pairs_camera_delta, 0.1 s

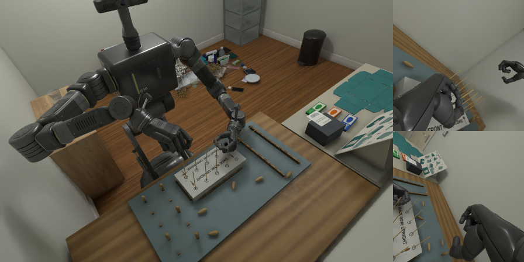R -55 66 747, 33 80 51, 90 -10 -43, 19, tips 16 23 106, 17 70 107, 6 44 74, -10 40 66, -21 39 59. L 79 66 969, -88 36 -30, -47 -57 67, 0, tips 17 -39 107, 19 -52 108, 7 -45 64, -10 -42 57, -22 -41 52. Base. Camera 878, -10 -68 -72

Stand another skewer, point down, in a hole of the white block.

R: position x=+0 y=+0 z=+0 grip=+1 thumb thumb_x=+0 thumb_y=+0 thumb_z=+0 index index_x=-1 index_y=+0 index_z=+0 middle middle_x=+0 middle_y=+0 middle_z=+0 ring ring_x=+0 ring_y=+0 ring_z=+0 little little_x=+0 little_y=+0 little_z=+0 | L: position x=+11 y=-9 z=+3 rotation rx=+0.9 ry=+1.1 rz=-1.1 thumb thumb_x=+0 thumb_y=+2 thumb_z=+0 index index_x=+0 index_y=-3 index_z=+0 middle middle_x=+0 middle_y=+0 middle_z=+1 ring ring_x=+0 ring_y=+0 ring_z=+0 little little_x=+0 little_y=+0 little_z=+0 | base forward=+0 left=+0 turn_left=+0.0
